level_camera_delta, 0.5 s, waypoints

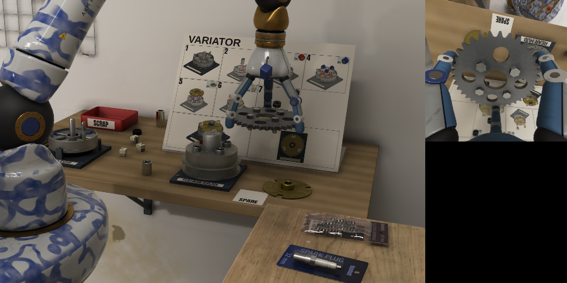R 116 332 1141, -1 100 -1, -79 0 62, 141, tips 0 -80 146, 68 38 147, -67 38 147. Base. Camera 473, 1 32 95, 100 -3 0

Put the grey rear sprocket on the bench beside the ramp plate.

R609508457500500499485t500536504i446470499m551469500 B500500500
